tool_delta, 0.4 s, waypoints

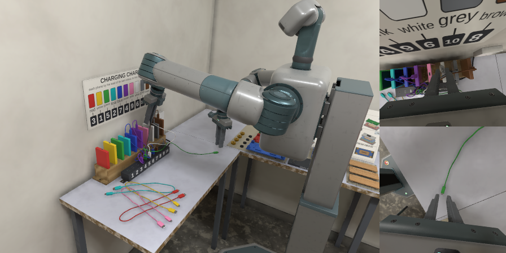R 207 678 1283, 0 100 0, -44 0 90, 25. L -191 549 1264, -27 95 15, 50 0 87, 18. Base. Camera 733, 2 41 91, 100 -6 0

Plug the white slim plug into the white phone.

R501498534500500516500 L491501455500500500508 B500500500
